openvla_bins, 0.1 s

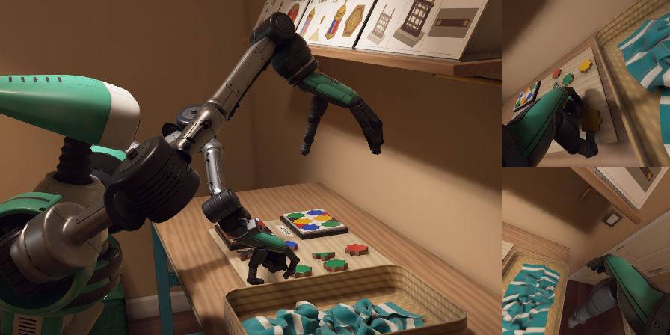R 151 -35 1209, 6 97 23, 100 -4 -8, 96, tips 15 -12 123, 21 106 124, 4 106 125, -13 107 122, -28 104 102. L 50 253 1554, 7 97 23, -87 17 -46, 32, tips 16 -14 108, 16 -79 109, 6 -43 74, -10 -40 66, -22 -39 60. Base. Camera 636, -6 -97 -23

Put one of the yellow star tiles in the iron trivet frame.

128 128 128 128 128 128 255 128 128 128 128 128 128 128 128 128 128 128 128 128 128 128 128 129 129 128 130 128 85 128 128 128 128 128 128 128 128 128 128 128 128 128 128 128 128 128 128
